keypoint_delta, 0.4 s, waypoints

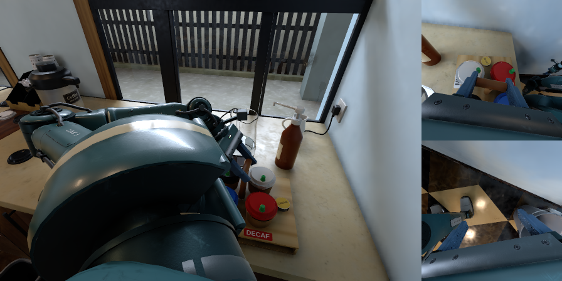R 181 931 -404, 1 100 -1, 36 -1 -93, 110. L 103 386 391, 66 70 -28, -41 2 -91, 59. Base. Head 70 36. Camera 1419, 0 59 80, 100 0 0

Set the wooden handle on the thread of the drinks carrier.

R500500500 L500493499503500507496502491 B500500500
